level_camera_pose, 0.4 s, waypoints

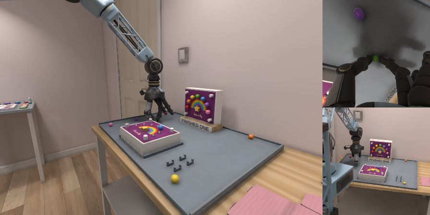R -36 241 810, 1 100 1, 63 -2 77, 16, tips 0 -22 176, 30 123 158, 0 17 179, -30 120 161. Camera 280, 0 22 98, 100 1 0
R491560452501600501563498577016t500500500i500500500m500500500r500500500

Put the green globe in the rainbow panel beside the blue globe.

R491558452501600501563498577000t500505499i500488509m500493498r500497502
